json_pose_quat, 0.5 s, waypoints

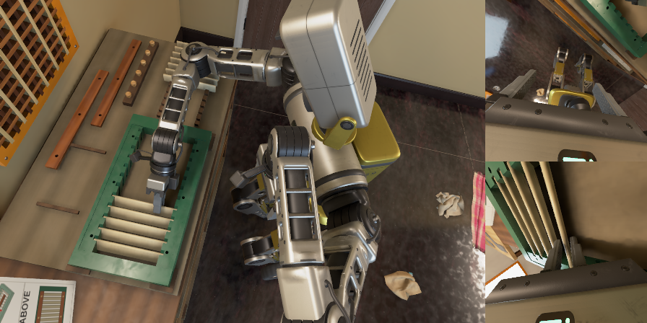R 472 17 50, 22 53 -82, -32 -76 -57, 18. L 217 103 285, 0 0 -100, 0 -100 0, 110. Base. Camera 403 340 950, -20 -42 -89, -97 20 12
{"right": {"position": [0.472, 0.017, 0.050], "rotation": [0.292, -0.936, 0.188, -0.058], "gripper": 0.018}, "left": {"position": [0.217, 0.103, 0.285], "rotation": [0.000, 1.000, 0.001, 0.000], "gripper": 0.110}, "base": [0.000, 0.000, 0.000]}

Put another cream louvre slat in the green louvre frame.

{"right": {"position": [0.463, -0.006, 0.076], "rotation": [0.288, -0.937, 0.188, -0.058]}}
